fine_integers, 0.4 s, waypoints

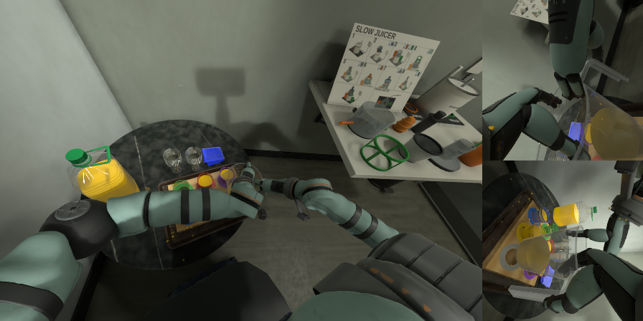R 386 -311 649, 45 -27 -85, 54 84 2, 44, tips 13 11 105, 18 67 106, 4 69 106. L 430 -235 659, 29 2 -96, -65 74 -18, 81, tips 13 8 104, 17 -91 103, 4 -93 103. Base. Head -29 39. Camera 244 -43 1171, 42 -37 -83, -45 -88 16
38576,-31127,64918,7469,24901,-1814,4448,1278,1129,10471,1762,6723,10566,394,6950,10609,42967,-23515,65896,-10304,26657,-1204,8060,1328,825,10390,1746,-9117,10340,359,-9297,10280,0,0,0,-4975,6803

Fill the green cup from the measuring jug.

39070,-30509,65334,7302,24936,-2403,2954,2058,4543,9461,1739,4348,10034,358,5415,10227,43717,-22588,65629,-10743,26935,-1517,8042,1189,3862,8582,1807,-9238,10250,-243,-11805,9066,0,2,4,-4946,6811
